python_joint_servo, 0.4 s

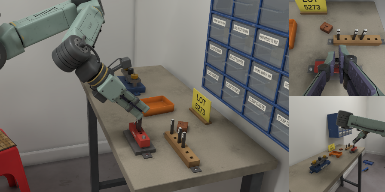R joints -4 107 88 137 118 98 -113, 527 -356 113, 68 -23 -70, -33 -94 -1, 6. Torso joints 619. Base. Camera 22 -990 508, 58 71 -40, 78 -62 3
arm.servo_j([-0.071, 1.869, 1.531, 2.387, 2.065, 1.713, -1.979])
arm.gripper.move(0.006)
torso.move(0.619)
base.move(0.000, 0.000, 0.000)

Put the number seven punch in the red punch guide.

arm.servo_j([-0.062, 1.855, 1.569, 2.391, 2.099, 1.706, -1.997])
arm.gripper.move(0.000)
